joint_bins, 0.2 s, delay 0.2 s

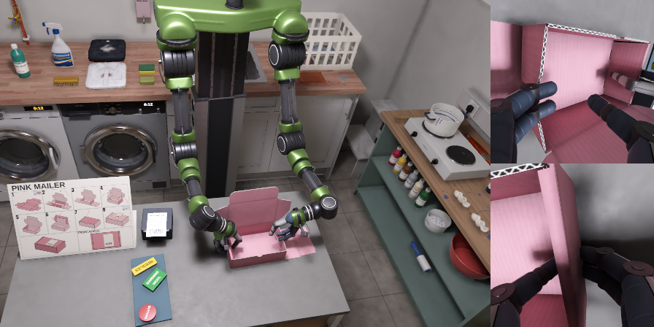R joints 0 13 82 49 -88 96, 566 -112 29, 5 16 -99, -9 -98 -17, 17, tips 0 -19 144, 12 15 146, -12 16 145. L joints 6 21 67 78 -98 86, 584 81 84, -3 -61 -79, -4 -79 62, 34, tips 0 26 145, 12 -25 147, -12 -25 147. Torso joints 709. Base. Camera 1364 -410 1354, -66 27 -70, 28 95 9

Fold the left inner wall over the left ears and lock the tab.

134 129 122 142 125 121 0 128 128 128 128 128 128 128 128 128 128 128 128 128 128 128 78 128 128 128 128 128 128 128 128 128 128 128 128 128
